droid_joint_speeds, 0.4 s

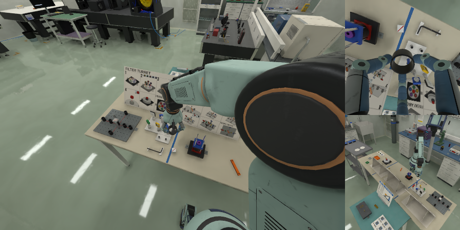R joints -44 24 102 -4 50 -35, 357 343 173, 1 1 -100, 15 99 2, 43, tips 0 -32 146, 27 16 146, -21 12 146. Torso joints 314. Base. Camera 41 234 699, 59 20 -78, 33 -95 0

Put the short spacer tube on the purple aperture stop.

[0.44, -0.46, 0.39, 0.04, 0.05, 0.08, 0.80, 0.000, 0.000, 0.000, 0.000, 0.000, 0.000, 0.000, 0.000, 0.000, 0.000, 0.000, 0.000, 0.000]
